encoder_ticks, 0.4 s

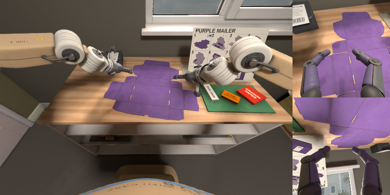R joints 83 37 -72 109 -74 -41 56, 549 -194 106, 70 15 -69, -9 99 12, 59, tips 0 -38 146, 0 37 147. L joints 104 26 -107 90 -42 -20 -134, 605 121 106, 66 -29 -69, -29 -95 12, 59, tips 0 38 146, 0 -37 147. Torso joints 389. Base. Head 0 50. Camera 111 0 473, 64 0 -77, 0 -100 0
2995,2473,1232,3287,1207,1577,2686,59,0,-38,146,0,37,147,3231,2342,836,3075,1571,1818,525,59,0,38,146,0,-37,147,389,0,0,2048,2047,2617

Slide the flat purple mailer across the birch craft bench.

2919,2418,1202,3069,1503,1623,2344,59,0,-38,147,0,38,147,3149,2235,818,2905,1685,1806,464,59,0,38,146,0,-37,147,389,0,0,2048,2045,2616
